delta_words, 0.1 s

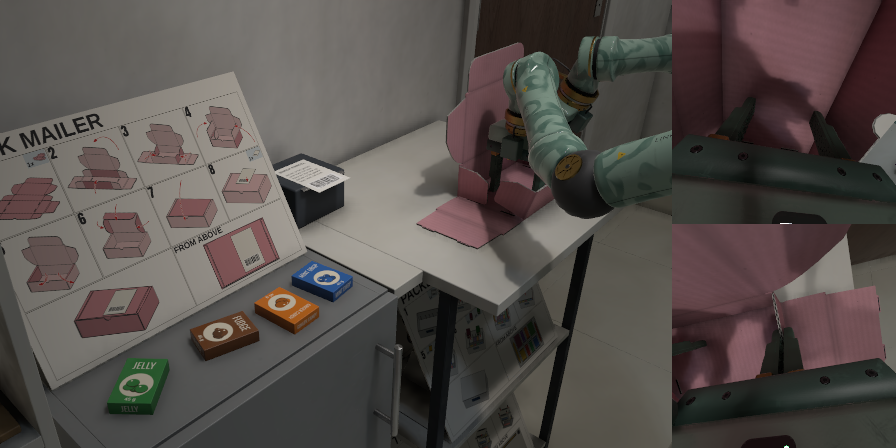R 401 495 1191, -28 92 27, 68 0 73, 3. L 324 527 1069, 0 100 0, 73 0 -68, 72. Base. Camera 542, 0 49 87, 100 1 0

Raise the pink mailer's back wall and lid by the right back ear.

R left 2 down 23 tipnear 1 tipright 1 open 2 L left 1 down 9 ccw 1 close 1 B500500500
